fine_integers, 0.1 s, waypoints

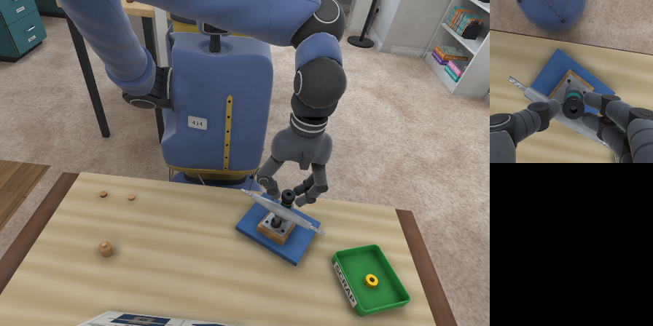R 573 192 135, -1 0 -100, -1 100 0, 29, tips 0 -26 176, 15 25 178, -15 25 178. Camera 1000 58 625, -72 6 -69, 0 100 8
57263,19217,13465,158,-31271,58,2874,0,-2617,17621,1517,2503,17756,-1517,2511,17812

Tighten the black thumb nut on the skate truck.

57337,19234,13482,10102,-29643,-3,2909,0,-2675,17620,1517,2459,17744,-1517,2520,17807
